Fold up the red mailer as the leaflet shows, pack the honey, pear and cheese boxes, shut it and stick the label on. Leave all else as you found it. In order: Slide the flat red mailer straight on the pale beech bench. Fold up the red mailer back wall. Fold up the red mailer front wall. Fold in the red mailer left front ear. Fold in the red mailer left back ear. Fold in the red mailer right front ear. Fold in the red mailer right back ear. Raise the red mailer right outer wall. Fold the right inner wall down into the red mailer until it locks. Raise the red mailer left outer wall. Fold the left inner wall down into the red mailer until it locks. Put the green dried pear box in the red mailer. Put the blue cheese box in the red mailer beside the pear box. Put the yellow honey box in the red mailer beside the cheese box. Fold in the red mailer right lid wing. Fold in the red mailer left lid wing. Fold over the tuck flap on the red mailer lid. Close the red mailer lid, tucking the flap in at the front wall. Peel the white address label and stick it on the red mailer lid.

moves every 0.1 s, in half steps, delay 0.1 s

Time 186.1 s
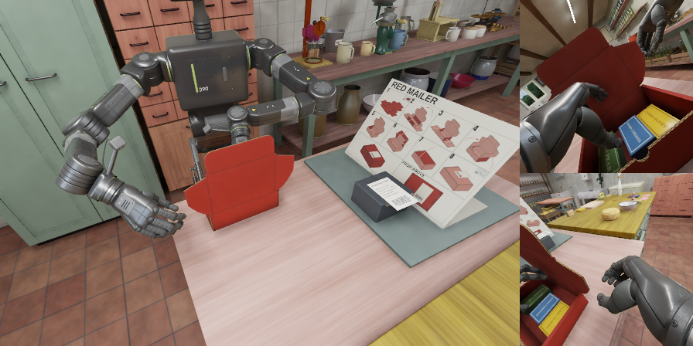C538 R449619360555572542560501420024t516529623i521567625m504570625r488570621l472572609e370595427 L486629402505581441486559579089t515505624i524401625m506402625r490459566l479461560e555596477

R561496528 L519508511470514492500
R534496532 L506524500486508497500
Rt500498500 L502534494
R500498502500500500500 L502528494
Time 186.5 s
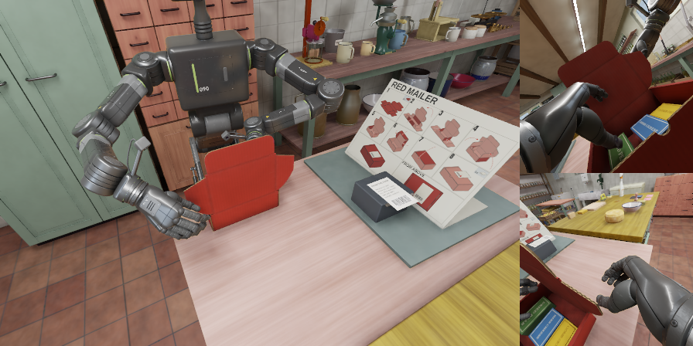C538 R462619362556572541559500419029t515525625i521569626m504569625r488570621l472572609e376595425 L491629404501565424498576565089t515505624i524401625m506402625r490459566l479461560e562600486

hold
Lt500506499
R500498500 Lt500508499
Lt500510498
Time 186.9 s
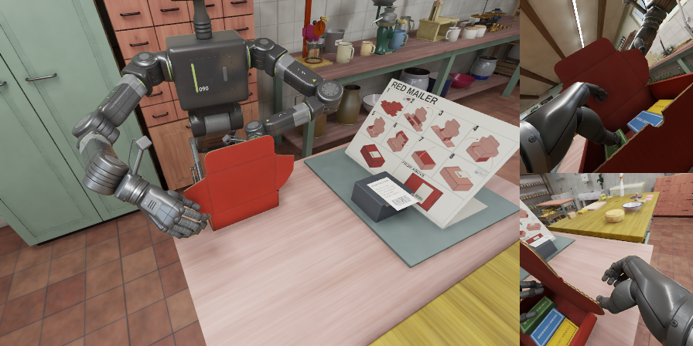C538 R462619362556572541559500419030t515524625i521569626m504569625r488570621l472572609e376595425 L491632403501565424498576565082t515498625i524401625m506402625r490459566l479461560e562601486

Lt500511498
Lt500513497
R489498519 Lt500514497
R476496541500502500500 Lt500515497
R471496550 L502510502t500515497
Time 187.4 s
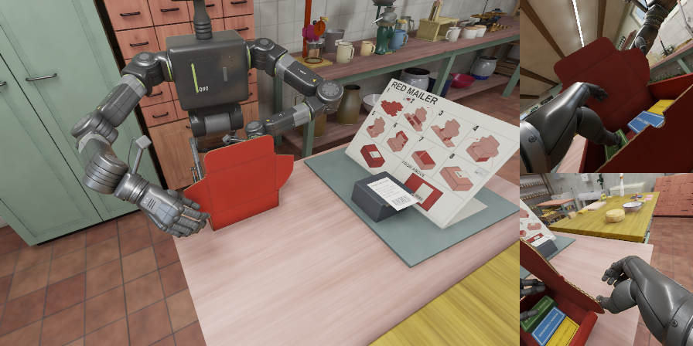C538 R460619364556572541559500419030t515524625i521570626m504570625r488570621l472572609e375596425 L491632403501565424498576565083t515499625i524401625m506402625r490459566l479461560e562601486

R481498551 Lt500516496e496500496
R497500546 Lt500517495
R512500543 Lt500518495
R526498538t500495500e490496503 Lt500519495m500498500
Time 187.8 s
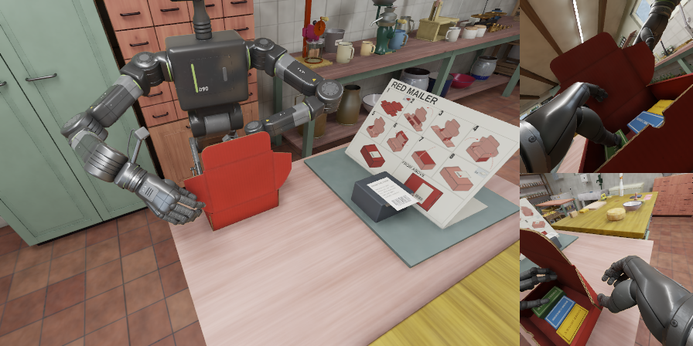C538 R457619373557572540558500419026t514528624i521570626m504569625r488570621l472572609e364597430 L491632403501565424498576565083t515500625i524401625m506402625r490459566l479461560e562600486

R536500532t502494501 Lt501520495
R544500529t502494501 Lt501520495
R549500527t503496501 Lt501521494
R549498527t503497500 Lt501521494m500498501
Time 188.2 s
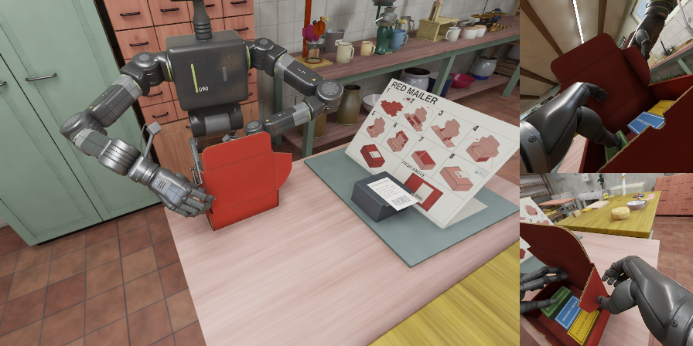C538 R463619378556572541559500419031t513523624i521570626m504569625r488570621l472572609e363597430 L491631403501565424498576565084t515501625i524401625m507402625r490459566l479461560e562600486

R545496527t504498500
R531496520t504499500
Ri500499500r499499500l500499500 Lm500501500
R506498502t501506499i500496499r499494500l500494500 Lt501521493m500501499
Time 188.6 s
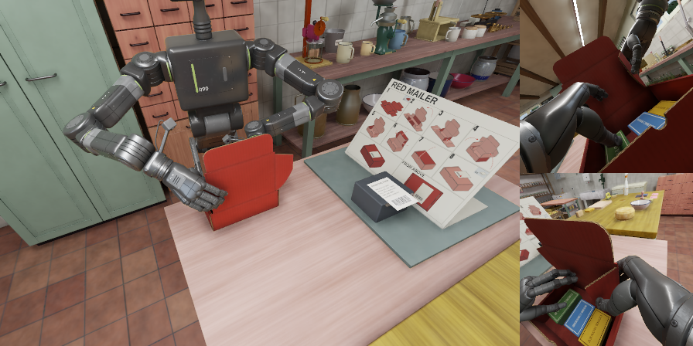C538 R470619382556572541559500419034t515520624i521570626m504569625r488570621l472572609e366598429 L491631403501565424498576565086t515502625i524401625m507400626r490459566l479461560e562600486

R504498502t501511499i500494499m500498500
Rt501513498i500493499 Lt501520494
Rt500509499i500495499 Lt501518494
R494498498t500501500i500498500m500501500 Lt501516495
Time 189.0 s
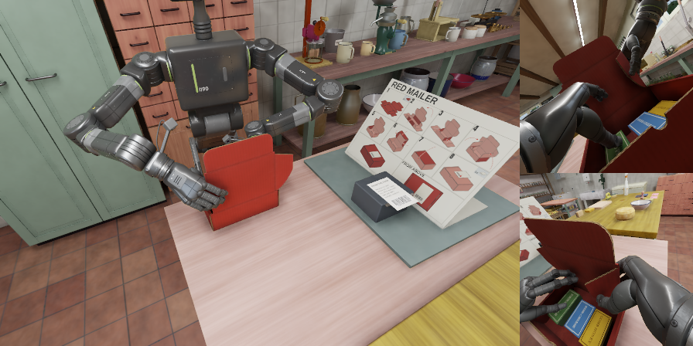C538 R470619382556572541559500419025t515527624i521567625m504568625r487565622l472567609e367598429 L491631403501564424498576564086t516502625i524401625m507401625r490459566l479461560e562600486

R482498491t500495500i500501500r500501500l500501500 Lt501515495
R469498484t500494500i500502500m500503500r500503500l500502500 Lt502515496
R461498480t500495500i500503500m500503500r500504500l500503500 Lt501515496
R453498475l500503500 L498492506t503516496
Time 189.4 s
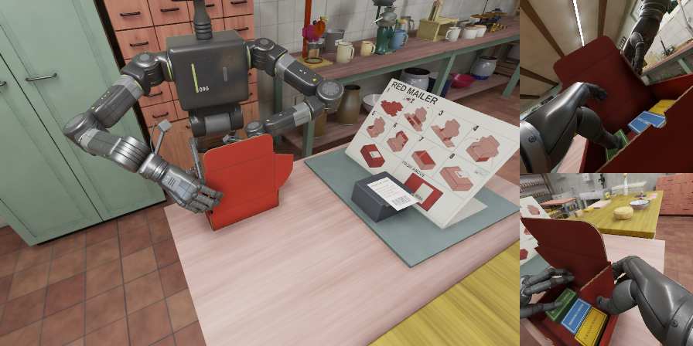C538 R466619380556572541559500419033t515521624i521569626m504570625r487566622l472568609e365598429 L492632403501565424498576565085t516501624i524401625m507401625r490459566l479461560e562600486

R447498475 L497462510t502516496
R441498477498500502500e475490509 L499450514508502500500t502513496
R437496484496500504500t500501500i500502500m500501500r500505500l500505500 L501458518520504505500t498499501
R433498514491496512500l500506500 L507476522533508510500t497491503e525442509
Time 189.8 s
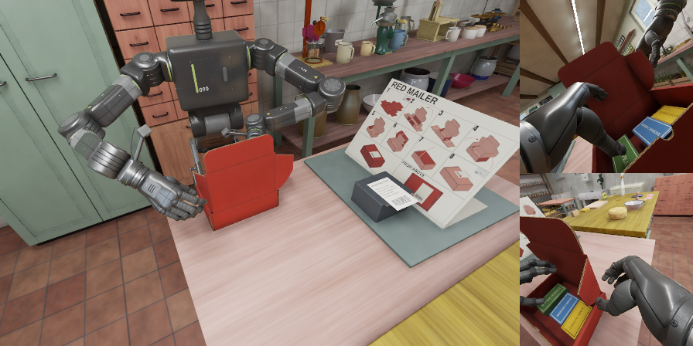C538 R455619375556572540559500419036t515520624i521571626m504572625r487569622l472570609e361597431 L491626405500568427499573568096t518516620i524401625m507401625r490459566l479461560e563598486

R431500558485492519500m500501500 L514486529547510513500t497490504e531430518
R438506595478490527500l500502500 L524490533555510515500e535422526
R453510613476492529500 L530492538557510515500e534424534
R495514616472492530500 L542494542555506519500t500498500e537430546
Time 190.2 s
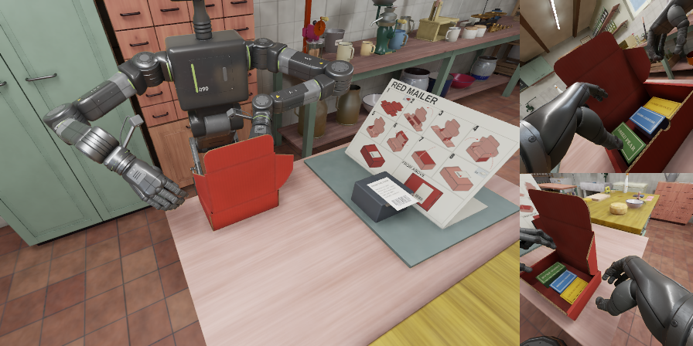C538 R441621387543584533562499422037t515521624i521573626m504573625r487573622l472576609e348593438 L494624411489588453498547588090t515506624i524401625m507401625r490459566l479461560e569585489

R540520612468492532500 L555496549553500527500e537444560
R581518589460494526500 L571500554552496531500e538456574
R605508558451500509500 L585500553550494533500e537464584
R612500535444502495500 L594496534536488538500e535484590
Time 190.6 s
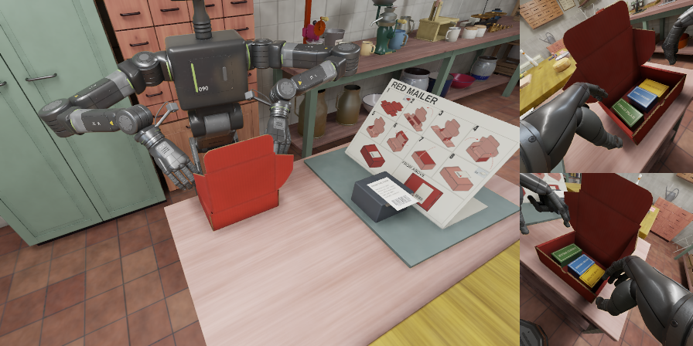C538 R450625406525596512566492425037t515521624i521573626m504573625r487573622l472576609e344590440 L505624422472595486493512599088t515505624i524401625m507401625r490459566l479461560e577573501

R611498524441502487500t500499500 L600494508514478543500e529506590
R595494512441504479500 L594490473498472542500
R576498498442506469500 L583488447490470539500
R555500479444506463500 L565488422490480533500
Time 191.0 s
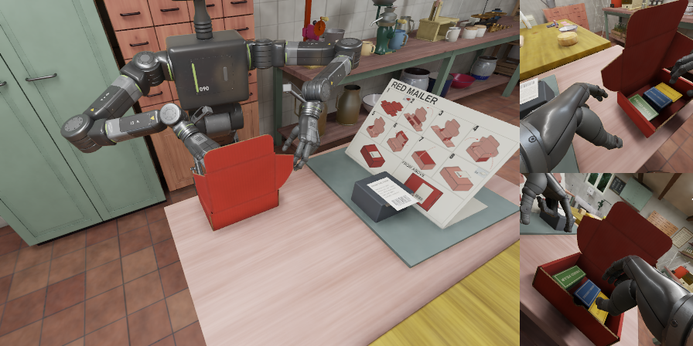C538 R471625408535590474561457434037t515520624i521573626m504573625r487573622l472576609e359602434 L524622421447584488477499597088t515505624i524401625m507401625r490459566l479461560e583572518

R540504464444506461500 L548488405493492524500
R524504465458504471500 L535488384495500516500
R507506480479502487500 L530490370497504512500
L520494395498504508500
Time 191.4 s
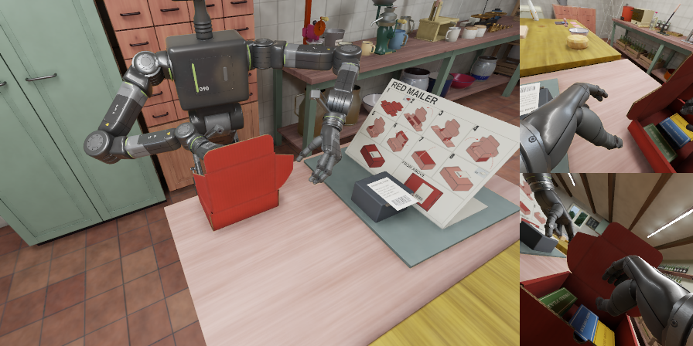C538 R480624402552567447546426451037t515520624i521573626m504573625r487574622l472576609e365620441 L533620400435574481472500596088t515505624i524401625m507401625r490459566l479461560e581576511

L507496448498502504500
L498498492
hold
hold
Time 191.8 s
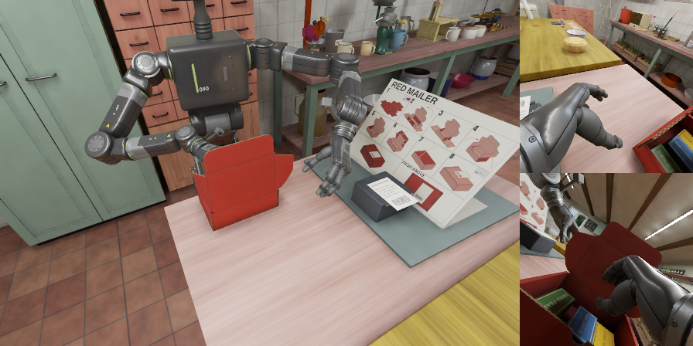C538 R480625401552566446546425452037t515520624i521573626m504573625r487574622l472576609e365621442 L535619390433572482473500596088t515505624i524401625m507401625r490459566l479461560e576580500

L498498500
hold
L496498498
L496498498
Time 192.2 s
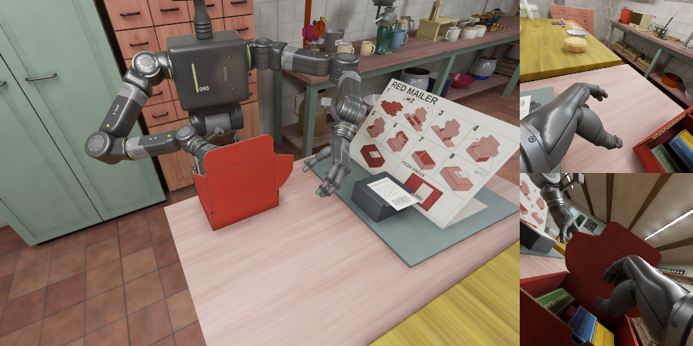C538 R480625401552566446546425452037t515520624i521573626m504573625r487574622l472576609e365621442 L535619390433572481473500596088t515505624i524401625m507401625r490459566l479461560e576580499

hold
R498498500
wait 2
R498498502
Lt500501500i500499500
Lt500503500i499497500m499498500r500502509l500501503
Lt500505499i498495499m498496500r499498531l501501520
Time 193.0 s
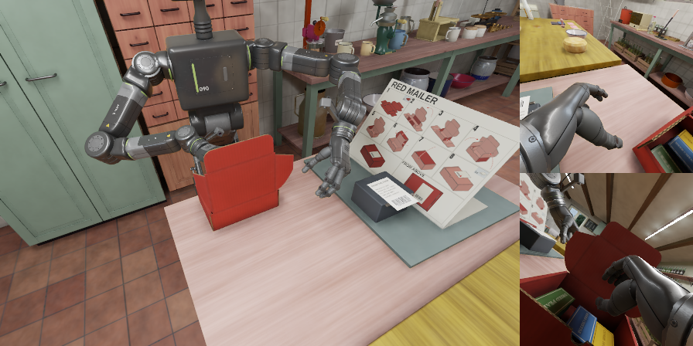C538 R480625401552566446546425452037t515520624i521573626m504573625r487574622l472576609e364621442 L535619389433572481473500596089t515505624i524401625m507401625r490460567l479461560e575580499

Lt500506499i497495499m498494500r496463553l498482543
Li498496499m498494500r495440545l493446542
Lm499496500r498444522l490437522
Lr501470502l495457502
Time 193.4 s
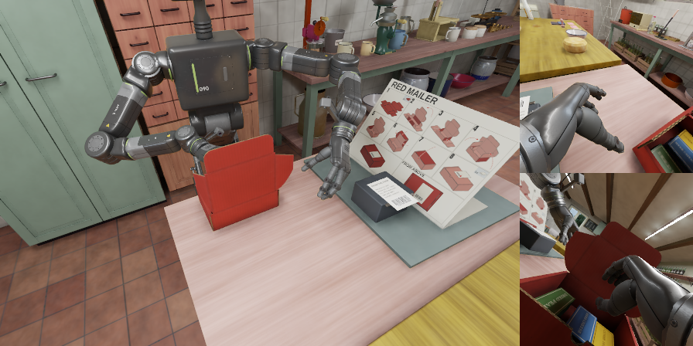C538 R480625401552566446546425452037t515520624i521573626m504573625r487574622l472576609e364621442 L535619389433572481473500596096t515512623i521394624m504395625r486417623l475429609e575580499

Lr502486498l500482494
Rt500499500i500502500m500502500r501502500l500501500 Lt500499500i500505501m500502500r501498499l501503501
R498512494500498500500t500493500i500508500m500508500r501507500l501506500 L488498503t500493501i500511501m500508500r500506499l501507503e500490498
R497526486500496500500t500487500i500513500m500513500r500513500l500513500 L478496507t500488501i500515501m500512500r500511500l500505502
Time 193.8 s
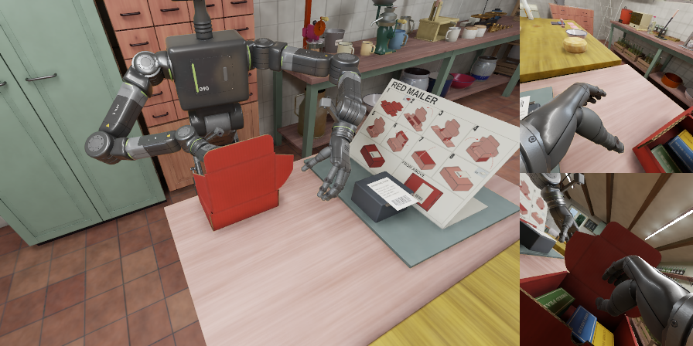C538 R480625401552566446546425452039t515520624i521574626m504574625r487575622l472576609e364621442 L535619389433572481473500596096t515511623i521398625m504395625r488399622l472403606e575580499

R497530486t500483500i500516500m500516500r500515500l500515499 L470496506500498500500t500485501i500512500m500512500r500511500l501505502
R498522494t500482500i500517500m500517500r500516500l500515496 L470496506t500487500i500512500m500512500r500512500l500509502
R500516502t500482500i500514500m500517500r500518500l500513494 L468498506t500488500i500512500m500512500r500511500l500514502
R498512502t500485499i500514498m500516500r500516500l500511495 L469498508t500487500i500512500m500512500r500512500l500514501
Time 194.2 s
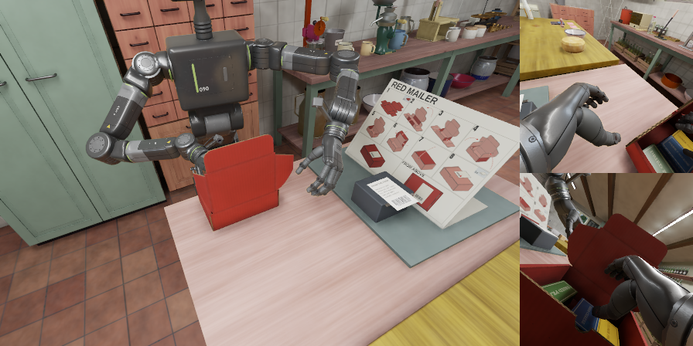C538 R480630399553567447547425453079t515500624i521594626m504594625r488593622l472594607e364623444 L529619390433572481472500596067t515494624i521415625m504410625r488414622l472413609e576578499

R498508502m500510500 L469498508500498500500t500488500i500512500m500512500r500512500l500511500
R498510502t500489497i500506499 L470496506t500490500i500507500m500512500r500511500l500503500
R500510500t500487496r500502499 L478498505t500491500i500505500m500511500r500505500l500504500
R500510500t500485495r500502499 Lt500498500i500504500m500505500r500504500
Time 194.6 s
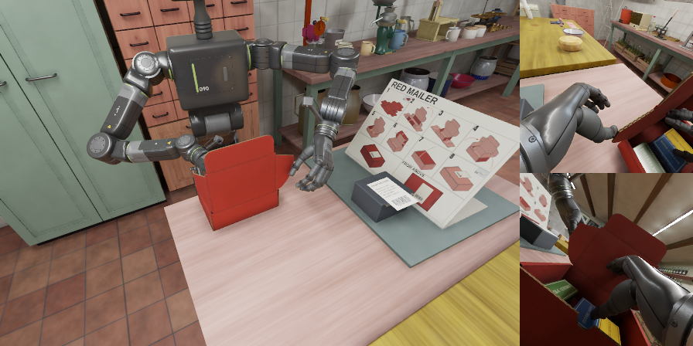C538 R479631399553566447546425453094t515497625i521606624m504606625r488606622l472602603e364623444 L523619391433572480471500596039t515481624i521428625m504426625r488428622l472425610e575576498

Rt500484495 Lt500497500i500503500m500503500
Rt500483494 Lt500497500i500503500
Rt502482494r500502500 Lt501490498i500505499m500503499
Rt502480493 L498498500t500499500i500499500m500501500
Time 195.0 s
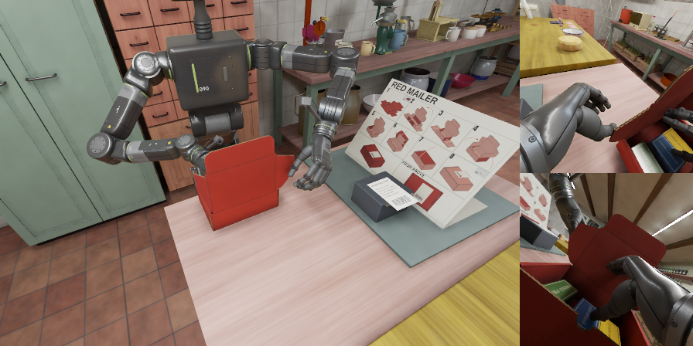C538 R480631398553566447546425453096t515495625i521606624m504606625r488606621l472603603e364623444 L523619392433572480471500596030t515476624i521431625m504430625r488430622l472427610e575576498

Rt500480493 Li500498500
Rt500481492r499502500 L495498512
R498512504t503481492 L488498535
R498512502t501481491 L479496549e516482533
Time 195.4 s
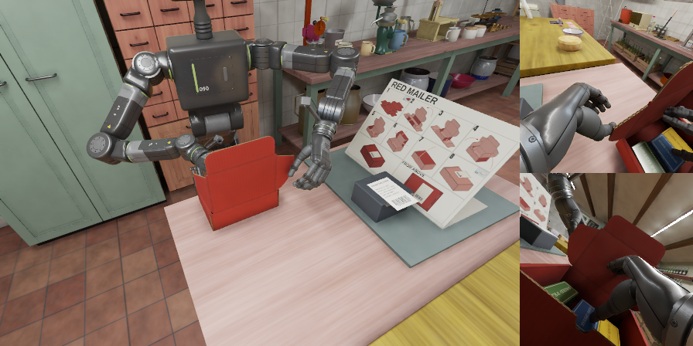C538 R480630398553566447546425453096t515492624i521606624m504606625r488607622l472603603e364623444 L522619393433572480471500596029t515475624i521430625m504431625r488430622l472427610e575576498

Rt501481491r499502499 L473496549
R498514502500500500500t501481491 L468498536
Rl500502499 L461502524500500500500
L457502510t500505501
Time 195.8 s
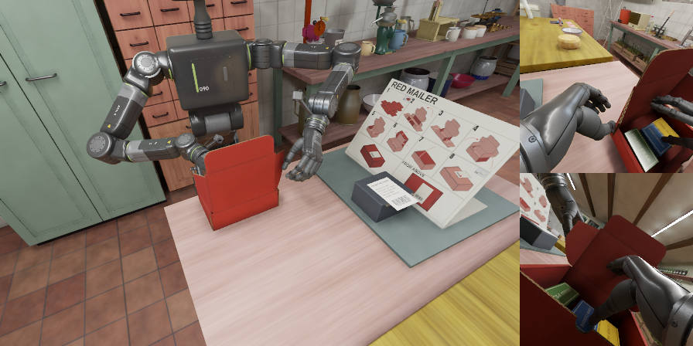C538 R480630399553566447546425453096t515488622i521606624m504606625r487605622l472603603e364623444 L517619401433572480471500596026t515472624i521430625m504431625r488430622l472427610e578573503

Rt501484493 L454502495t501506501
Rr500504498 L453500483t501507501
Rr500505498 L451500479
L451500479e480502463
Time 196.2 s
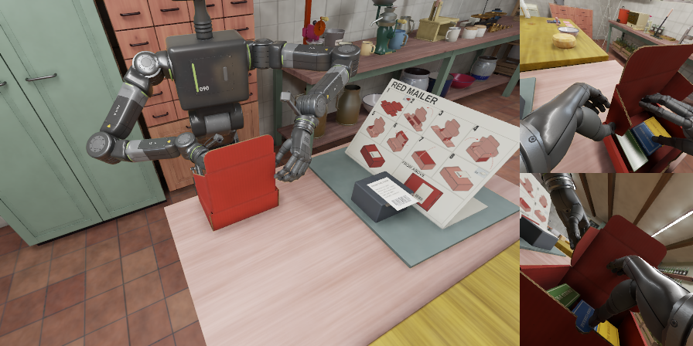C538 R480630399553566447547425453096t515486622i521606624m504606625r487606621l472604602e364623444 L509619401433572480471500596031t514476624i521430625m504431625r488430622l472427610e576574500

L455498481
Rt501486494 L461498484t503501500i500501500
hold
Lt502496500r500504500l500504500
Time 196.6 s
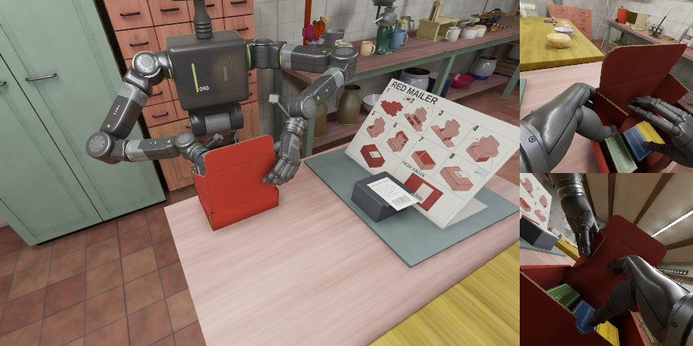C538 R479630399553567447547426453096t515486622i521606624m504606625r487608621l472604602e364622444 L502619397433572480471500596035t514480624i521429625m504431625r488430622l472427610e573574494

Rt501487494r500502500 Lt501490498i500504499m500502499r500505500l500506500
Lt501486497i500506498m500503499
Rr500501500 Lt501488498i500506499r500502499
Rt501487494 L494500498i500508499m500504499r500503499
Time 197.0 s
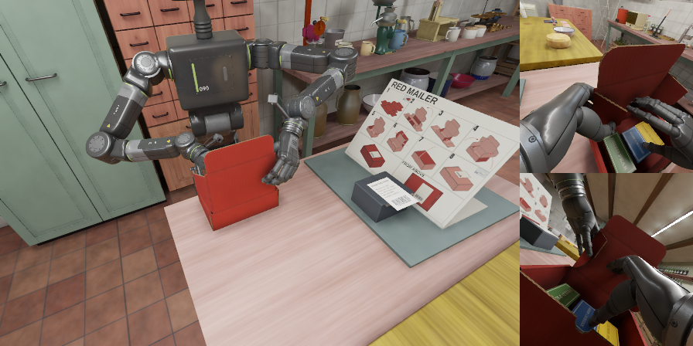C538 R479630399553567447547426453096t515487623i521606624m504606625r488608621l472604602e364622444 L501619397434572480471500596027t514473623i521430625m504431625r488434622l472433610e573575493

L494500498r500503499
Rt501488495r499500500 L492498496t500494498i500509498m500505499l500502500
Rt501489495 L492498496t500493498m500505499
Rt501490495 L490498493l500502500
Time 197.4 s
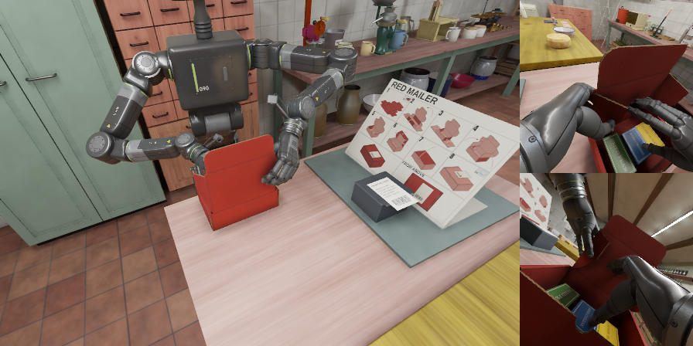C538 R479630399553566447547425453096t515486623i521606624m504606625r488608621l472604602e364623444 L501619397434572480471500596021t515469623i521433625m504434624r487436621l472434610e572575493

Rt501491496 Lt500495499
Rt501491496 L490498495i500507499m501503500l500501500
Rt501492496r499500501 L490498495l500501500
Rr499499501 L490498493t500495499m500503499l500501500
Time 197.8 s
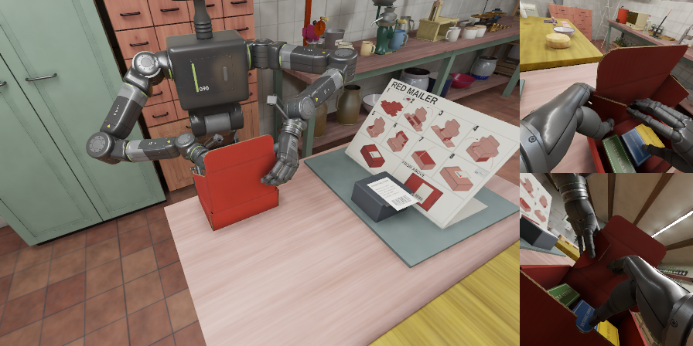C538 R479630399553566447547425453096t515487623i521606624m504606625r487608621l472604602e364623444 L501619396434572480471500596016t514467623i521435625m504436624r488437621l472436610e572575492

L490500493i500507498m500504499l500502500
Rt501492497 L490500495t500495499
Rt501493497 Li500506499
Ll501501500
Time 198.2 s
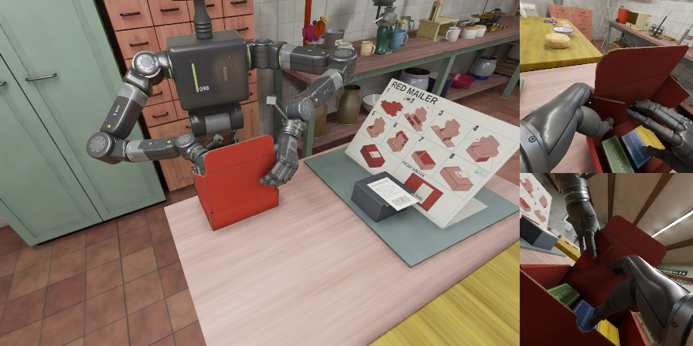C538 R479630399553566447547425453096t515488622i521606624m504606625r487607622l472604602e364623444 L500619395434572480470500596012t513465622i520438624m504439624r488437621l472438610e571575491

Rt501494497 Lt501496500m500502500
Rr499499500 Li500506499m500503500l500502500
Rt502494497
Rt502495498 Lt500495499i500507498m500504499l500502500
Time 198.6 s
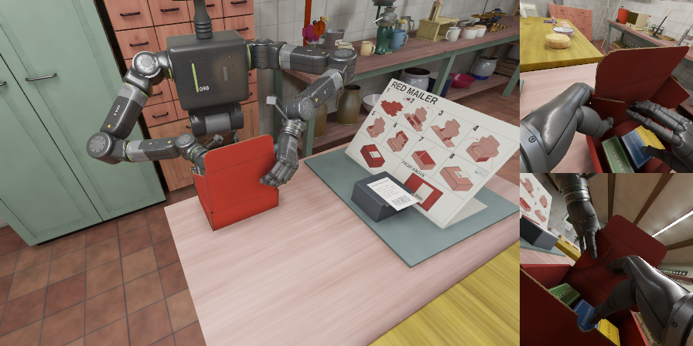C538 R479630399553566447547425453096t515489622i521606624m504606625r487607622l472604602e364623444 L500619395434572480470500596010t514464623i520439625m504440624r488437621l472439610e571575491

L490500499i500507498m500504499l500502500
Rt503495498
hold
hold
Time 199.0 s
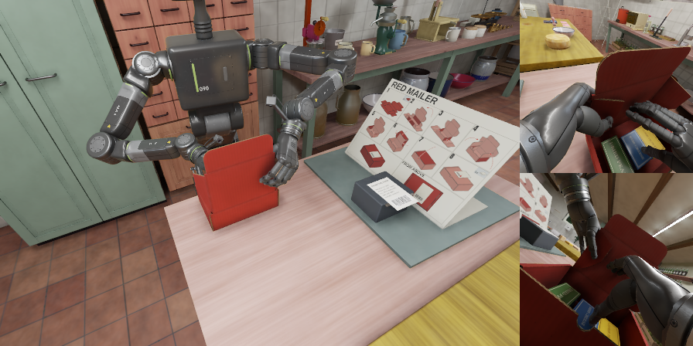C538 R479630399553566447547425453096t516489622i521606624m504606625r487606622l472604602e364623444 L500619395434572479470500596006t513462623i520440624m504441624r488437621l472441610e571575491

hold
Rr500501500
hold
hold
Rr499502499
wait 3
Rr499502500
hold
hold
Rr499503500
hold
hold
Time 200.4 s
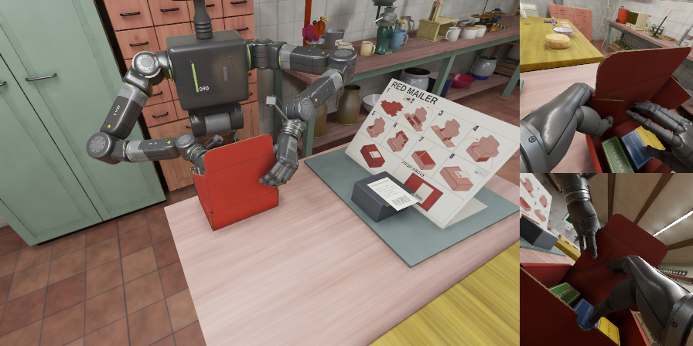C538 R479630399553566446547425453096t516490622i521606624m504606625r488606622l472604602e364623445 L500619394434572479470500596006t513462623i520440624m504442624r488437621l472442610e571575491

Rr498503499
hold
Li500506498
Lt499498499
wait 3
R496514502500502500500t500505501i500491501m500495500r500496500l500497502 L501500516t500499500i500503499m500502499
R492516506500506500500t499511502i500485502m500490500r500490500l500492504 L512500529t500499500i500501500m500501500
R488520507502508500500t499512502i500485501m500488500r500488500l500491505 L526502530t500501500i500499500m500499500r500499500l500499500
R489522509502508500500i500488500m500488500r500489500l500492504e497510510 L537500524t500501500r500498500l500498500
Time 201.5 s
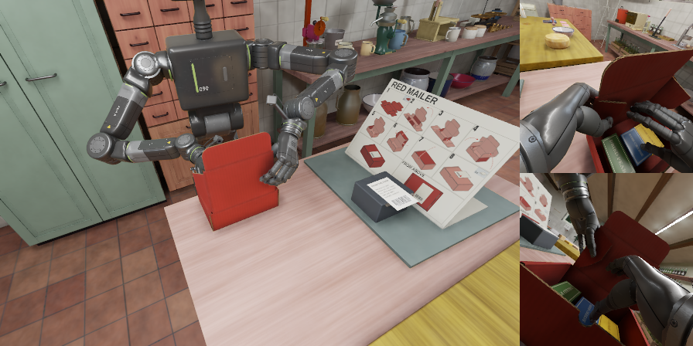C538 R478631400552566446546425453088t517496624i521597625m504601625r488602622l472601604e363624445 L501619397433572480471500596008t513463623i521440625m504440625r488437621l472442610e572575493

R494524508508508506500i500490500m500488500r500488500l500494503e502498498 L543500517t500502500i500499500m500499499r500497500l500497500
R496524506515506515500t499498498i500489500m500488500r500488500l500491502e509488484 L545494511498500496500i500499500m500499499r500496500l500496500
R496522506521506519500t500500499i500489500m500488500r500488500l500489501e513482477 L552464497489502479500t501509500i500492500m500492499r500492500l501492500e511470523
R494524508525506521500t500504500i500489500m500488500r500488500l500488501 L553430487478502463500t501516501i500484500m500486501r500489501l500486500e505456514
